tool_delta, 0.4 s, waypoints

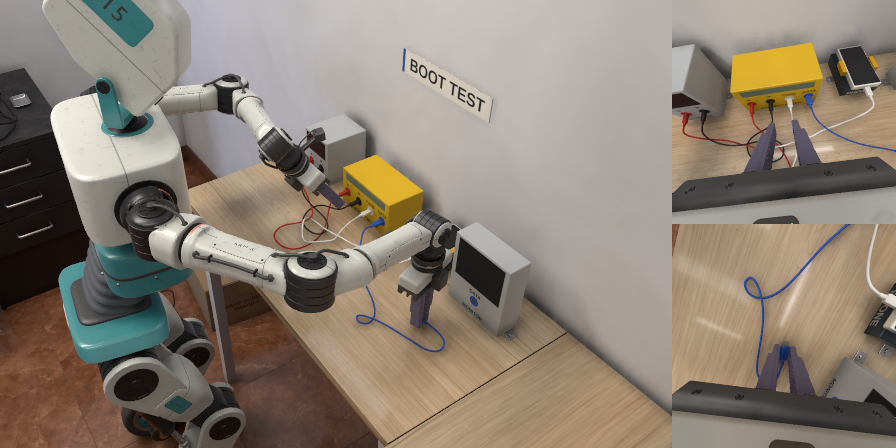R 177 1083 996, -1 100 2, 63 -1 77, 16. L -8 996 1310, 49 81 32, 55 0 -83, 30. Base. Camera 1109, 0 63 77, 100 0 0

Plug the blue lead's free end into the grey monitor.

R495490498493495534484 L500500500500500500500 B500500500
